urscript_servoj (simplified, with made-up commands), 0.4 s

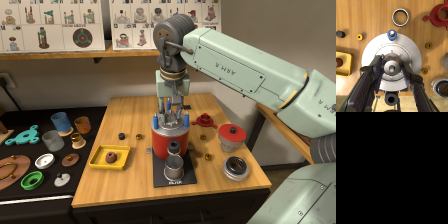R joints 65 112 -63 110 -68 97 -132, 668 -18 171, 21 2 -98, 9 -100 0, 37. Torso joints 619. Base. Head -1 35. Camera 244 -2 475, 82 -1 -57, -2 -100 0
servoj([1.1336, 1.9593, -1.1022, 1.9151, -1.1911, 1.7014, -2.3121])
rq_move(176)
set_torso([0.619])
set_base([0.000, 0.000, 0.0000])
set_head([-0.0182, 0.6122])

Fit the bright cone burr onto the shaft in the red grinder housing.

servoj([1.1356, 1.9554, -1.1044, 1.9208, -1.1947, 1.6967, -2.3102])
rq_move(154)
set_head([-0.0199, 0.6112])
